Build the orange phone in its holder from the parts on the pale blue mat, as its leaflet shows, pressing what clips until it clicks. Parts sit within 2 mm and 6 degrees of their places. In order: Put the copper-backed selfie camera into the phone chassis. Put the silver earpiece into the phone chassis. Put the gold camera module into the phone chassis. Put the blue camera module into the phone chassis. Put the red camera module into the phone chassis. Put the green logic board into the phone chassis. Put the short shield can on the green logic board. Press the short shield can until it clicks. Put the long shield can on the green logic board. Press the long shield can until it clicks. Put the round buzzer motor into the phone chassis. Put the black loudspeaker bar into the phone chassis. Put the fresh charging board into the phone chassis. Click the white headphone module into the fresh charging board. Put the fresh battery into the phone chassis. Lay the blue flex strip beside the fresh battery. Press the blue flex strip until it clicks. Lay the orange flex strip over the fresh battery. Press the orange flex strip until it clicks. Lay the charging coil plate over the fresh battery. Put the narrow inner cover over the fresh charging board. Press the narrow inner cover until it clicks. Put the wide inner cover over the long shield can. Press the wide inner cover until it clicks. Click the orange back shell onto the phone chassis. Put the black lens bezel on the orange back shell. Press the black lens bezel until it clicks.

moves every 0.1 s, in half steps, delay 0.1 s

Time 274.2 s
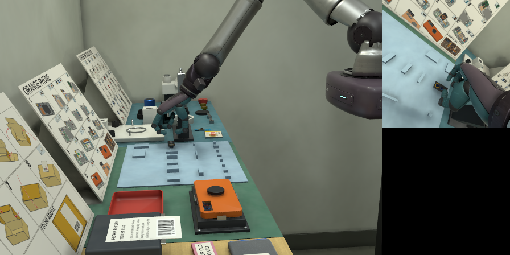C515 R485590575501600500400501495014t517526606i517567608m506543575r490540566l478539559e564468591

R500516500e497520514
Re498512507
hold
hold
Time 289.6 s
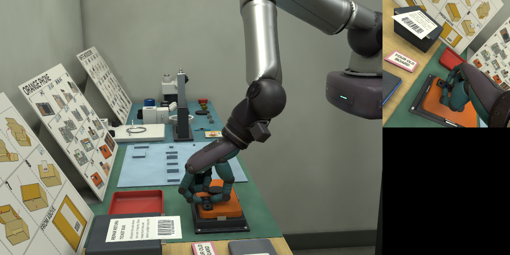C515 R508591451498600500400498495007t517530606i518562608m507543570r490541562l478540556e542481521

hold
hold
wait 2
Ri500499500
Rt500500499i500499500
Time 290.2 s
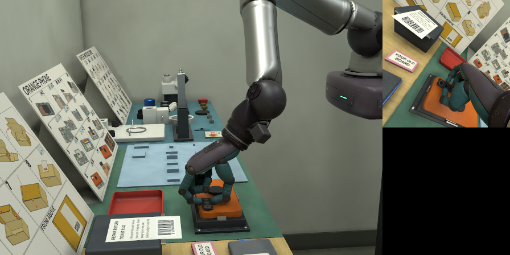C515 R508592451498600500400498495007t518530606i518562608m507543570r490541562l478540556e542481521

Rt500498500i500502500
Rt500496501i500503500
Rt500497501i500504500
Rm500500502r500500502l500500501
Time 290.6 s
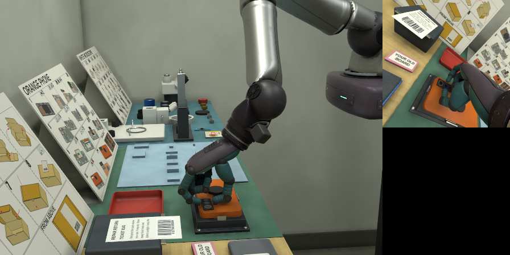C515 R508592451498600500400498495010t518529606i518564608m507543570r490541562l478540556e542481521

Rm500500503l500499502
R501496502m500500504r500499503l500499503
R501492502r500500502
R501484502r500500502
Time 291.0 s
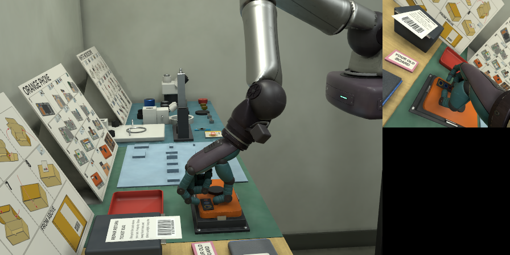C515 R508591451498600500400498495013t518527607i518566608m507543573r490540564l478539559e542481521

R503482501
R503484501
R503488501
hold
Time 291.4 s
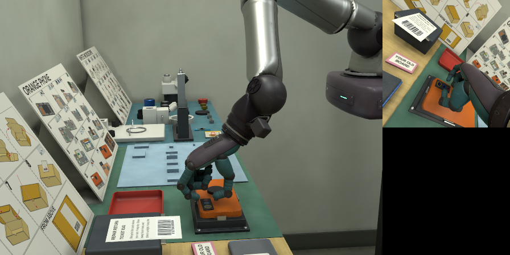C515 R508589451498600500400498495013t518527607i518566608m507543574r490541566l478539559e542479522

hold
R501498504
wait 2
R501498502
hold
Rt500506500i500495500
hold
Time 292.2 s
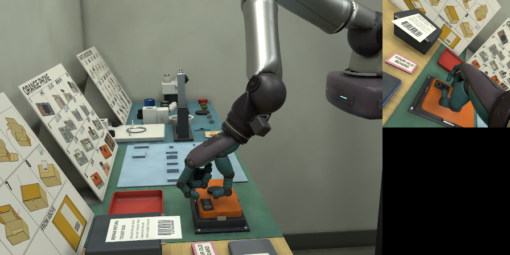C515 R508588451498600500400498495013t518527607i518566608m507543574r490541566l478539559e542479522

Ri500495500
R503500501499498503500i501495500
Ri501495500
R502500499500498504500t500501500i501495500
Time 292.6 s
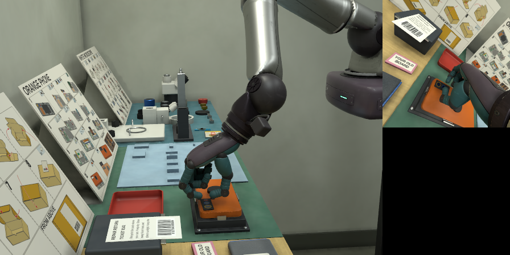C515 R508589451498600500400497495003t518533607i518560608m507543574r490541566l478539559e542479522

R502500499t500503500i500495500e496510500
R502502499500498504500t500504500i500495500e496510500
R501502502i501495499
R501504502t500503499
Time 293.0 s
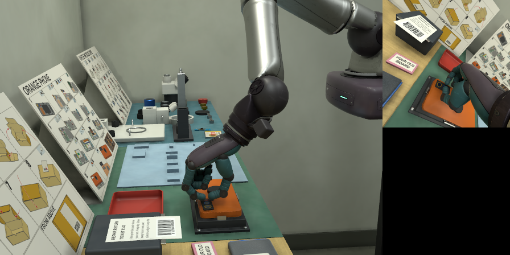C515 R508589451495600500400495494000t518536607i519554608m507543574r490541566l478539559e542480522

R503508501501498502500t500503499
R503510501t500504499i500499500
R503512501t500504500
R501508502t500504500
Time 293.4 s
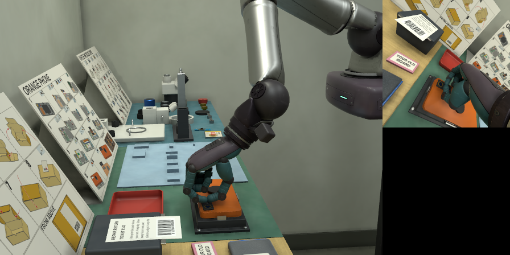C515 R508590451495600500400495493000t518539606i520552608m507543574r490541566l478539559e542481521

Rt500501499i500498499l501500500
R501504504t501503498i501495498m500500498r500500498l501500498
Rt501506496i501493496m500500497r500500497
Rt501506497m500500497l501500497
Rm500500497r500500497
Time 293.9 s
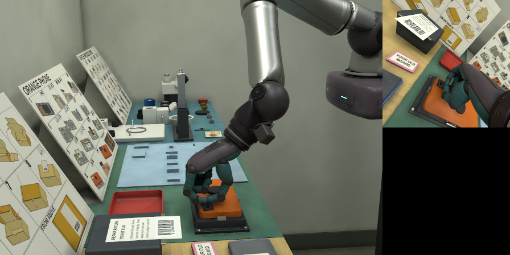C515 R508591451494600500400494493000t518540606i520551607m507543572r490541564l479539558e541481521

Rm500500497r500500497l501500498
Rm500500497l500500498
Rm500500497r499500497l500500498
R501504502m500500497l500500498
R501508502m500500497r500501497l500501498
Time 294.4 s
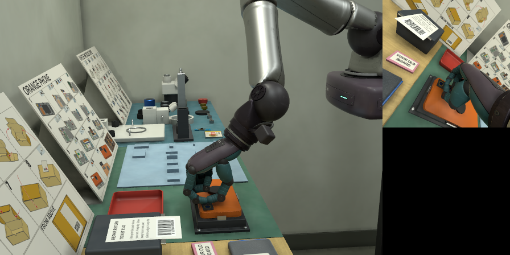C515 R508591451494600500400494493000t518540606i519550607m507544567r490540560l479539554e541481521

R503514503m500500497l500501498
R503520503r500501498l500501498
R503526503i501495498m500501498r499501498
R503528503l500501499
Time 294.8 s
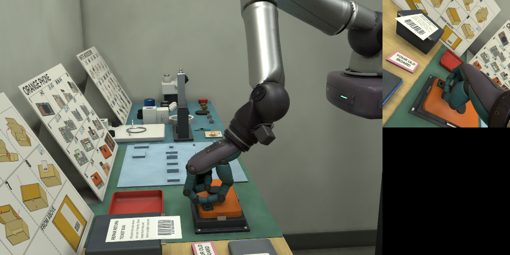C515 R508591450494600499400494493000t518540605i520550606m507544564r490541557l479540552e541482521

R503530503r500501499
Rr500502499
R503526503
R503524503
R503518503
R503510503
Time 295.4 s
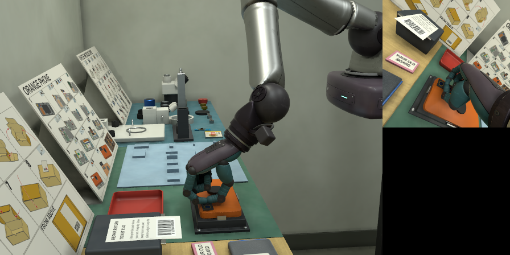C515 R508592451493600499400493493000t518540604i520550605m507545563r490543556l478541551e541482520

R503506503
R503502503
R503502503
hold
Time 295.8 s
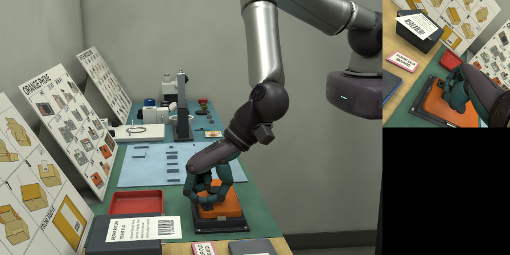C515 R508591451494600500400494493000t518540605i520550606m507545563r490543556l478541551e542481521

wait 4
R503506501
R503508501
R503514503
R503520503
R503526503
R503532503
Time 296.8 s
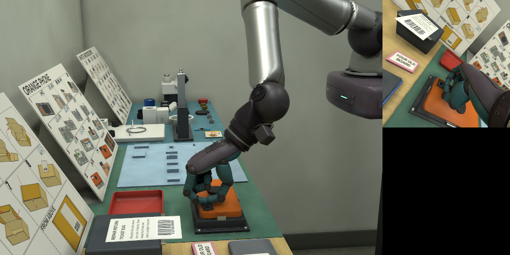C515 R508591451494600499400494493000t518540605i520550606m507545563r490543556l478541551e542481520

R503534503
R503536503
R503536503
hold
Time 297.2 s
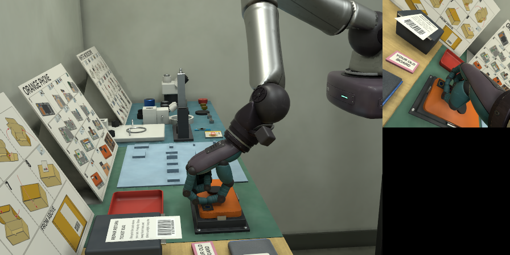C515 R508592450493600499400493493000t518539604i520550605m507545563r490543556l478541551e541482520

R503530503
R503526503
R503518503
R503508503
R503504503
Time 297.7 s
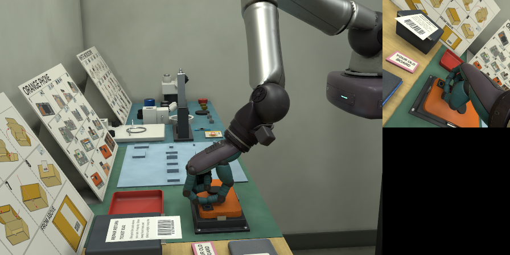C515 R508592450494600499400493493000t518540604i520550605m507545563r490543556l478541551e541482520

R503500503
hold
hold
hold
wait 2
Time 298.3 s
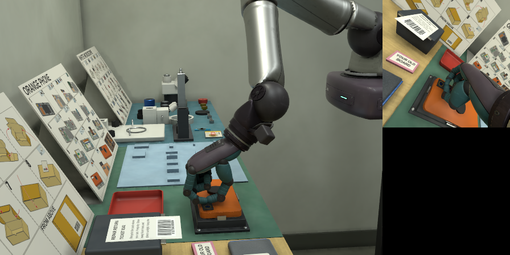C515 R508591450494600500400494493000t518540605i520550607m507545563r490543556l478541551e542481520

R503500503t500504498i500497498m500500501r500500501
R503496503500502500500t500498500i499504500m500499505r500498503l500499501
R503494503500512500500t500492502i498512501m499501507r500497505l501498506
R503490501500528500500t500489501i498513501m499499505r500498509l501498505
R502490499497550499500m500500502r500499507
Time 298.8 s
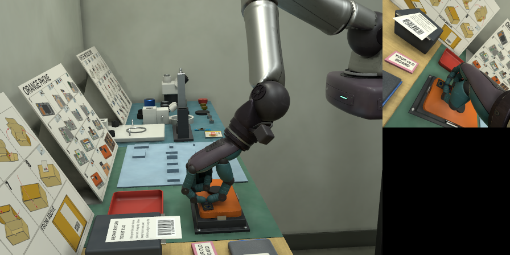C515 R508591451494600500400494497000t517536606i518558607m506544568r490541560l479540554e542481520

R502492499497568499500m500500502l500500502
R504494500499578498500m500500502r500500502l500500502
R504496500499584498500m500500505e504544447
R504496500499584498500l500500502
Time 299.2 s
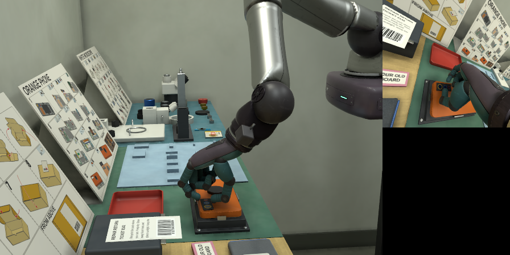C515 R508590450496600501407496537010t517529606i518564608m506544571r490540566l479539558e543484513

R504496500499586498500m500500502
R504496500499586498500m500500501
R504496500499586498500
R504496500499584498500
